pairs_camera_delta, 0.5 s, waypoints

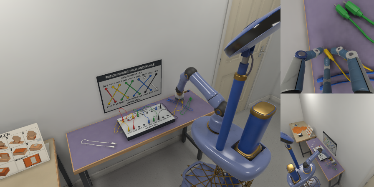R 412 46 1895, 21 33 92, -19 94 -30, 24, tips 0 -21 147, 17 9 146, -17 9 146. Base. Camera 1157, -6 -82 -57

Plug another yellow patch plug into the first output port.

position x=-2 y=-7 z=-7 rotation rx=+1.1 ry=+0.7 rz=-0.2 grip=+6 thumb thumb_x=+0 thumb_y=+0 thumb_z=+0 index index_x=+3 index_y=+2 index_z=+1 middle middle_x=-3 middle_y=+3 middle_z=+1 | base forward=+0 left=+0 turn_left=+0.0
